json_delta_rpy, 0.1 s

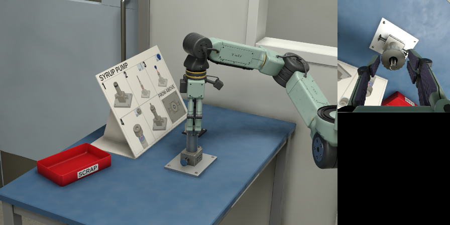R 669 11 151, 1 1 -100, -49 87 0, 57. Camera -19 1483 852, 43 -82 -38, -88 -47 2

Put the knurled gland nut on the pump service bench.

{"arm": {"position": {"x": -0.3, "y": 0.2, "z": -1.6}, "rotation": {"roll": -0.1, "pitch": 0.3, "yaw": -0.9}, "grip": 0.52}}
